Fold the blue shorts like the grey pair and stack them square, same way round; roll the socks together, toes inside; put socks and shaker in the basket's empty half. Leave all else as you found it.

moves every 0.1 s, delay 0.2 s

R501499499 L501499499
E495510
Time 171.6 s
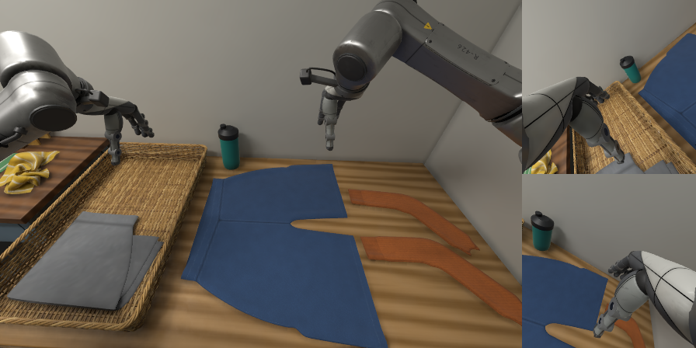C541 R536571374500600500515500599104t509490633i525612635m507613635r489613631e607543308 L418575364500600500485500401104t509510633i525388635m507387635r489387631e355566287 E509540

E484532
E472557
E466570
E471560
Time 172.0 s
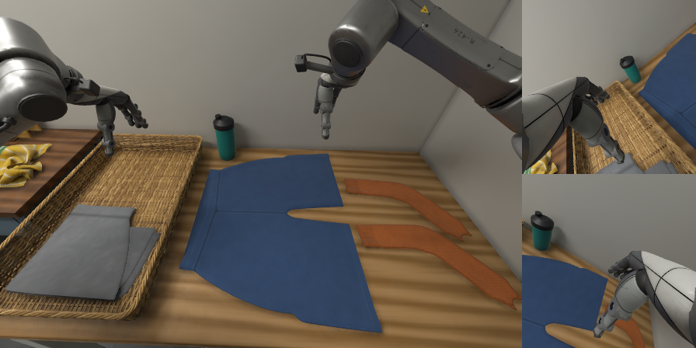C547 R528568377500600500510500600104t509490633i525612635m507613635r489613631e602541315 L411573361500600499490499400104t509510633i525388635m507387635r489387631e352564281 E506546

hold
hold
hold
hold
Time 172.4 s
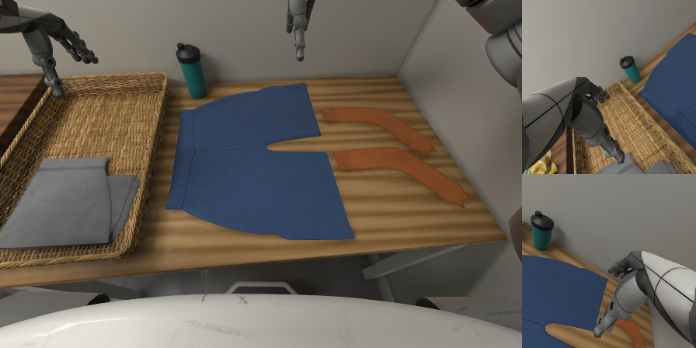C558 R513564383500600500500500600104t509490633i525612635m507613635r489613631e593537329 L398568355500600499501499400104t509510633i525388635m507387635r489387631e347560269 E500558

hold
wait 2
B497502502
B487508506
L500498497 B473516512
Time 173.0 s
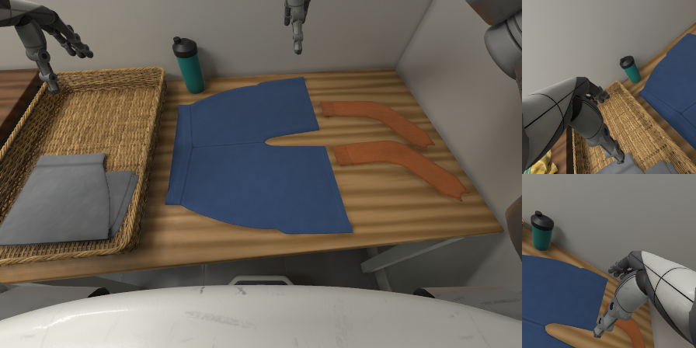C559 R513564383500600499499501600104t509490633i525612635m507613635r489613631e592537329 L398568354500600499501499400104t509510633i525388635m507387635r489387631e347560269 E500558

B461523517
B453527520
B451528521
B454526520
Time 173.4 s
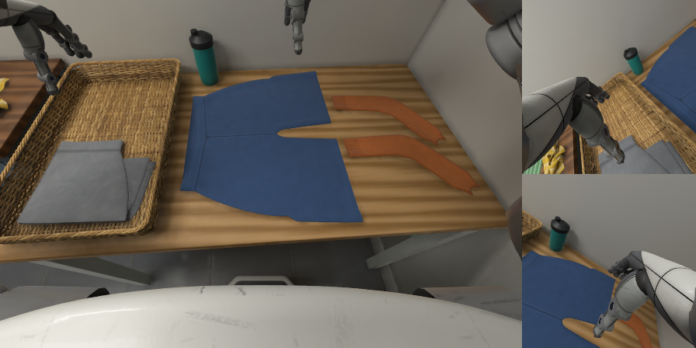C559 R513564382500600500499500600104t509490633i525612635m507613635r489613631e593536329 L398568353500600500501500400104t509510633i525388635m507387635r489387631e347560268 E500558

B463521517
B475514512
B489506505
hold
